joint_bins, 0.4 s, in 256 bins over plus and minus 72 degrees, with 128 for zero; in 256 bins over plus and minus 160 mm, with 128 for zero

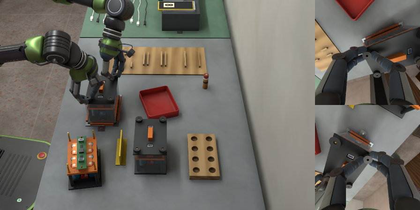R joints -4 10 93 27 -74 137, 575 -141 117, -2 0 -100, -69 -72 1, 10, tips 0 -15 144, 12 13 146, -12 10 146. L joints -17 36 54 39 -91 88, 628 -13 117, 1 2 -100, -32 -95 -2, 10, tips 0 16 144, 12 -10 145, -12 -12 146. Torso joints 783. Base. Camera 983 -1060 1004, -14 71 -69, 98 19 0

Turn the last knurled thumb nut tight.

130 129 127 135 124 118 31 128 114 133 128 142 132 128 140 132 128 125 133 129 132 137 33 128 144 134 128 116 132 128 115 133 128 128 128 128
